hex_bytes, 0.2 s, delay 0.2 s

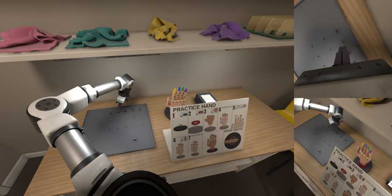R -192 542 524, -36 93 5, 13 0 99, 1. Base. Camera 630, 0 67 74, 100 0 0

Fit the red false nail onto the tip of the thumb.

6F08876F5699833B3AFFF800800800
